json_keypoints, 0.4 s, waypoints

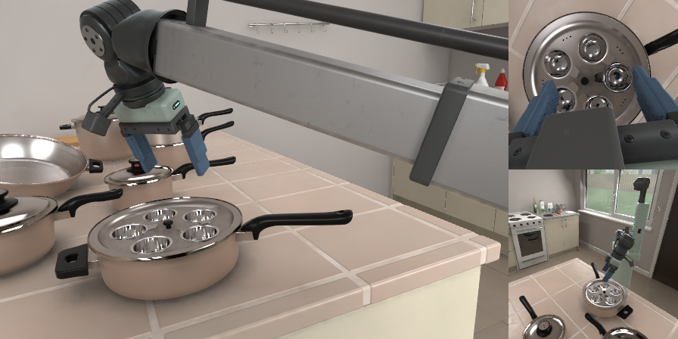R 302 953 1093, 41 -1 -91, -3 -100 0, 94. Camera -192 602 1233, 89 38 -26, 38 -92 -6
{"arm": {"points": [253.2, 954.1, 1202.9, 303.6, 1009.5, 1093.3, 300.5, 895.9, 1093.3]}}

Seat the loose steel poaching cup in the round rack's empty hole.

{"done": true}
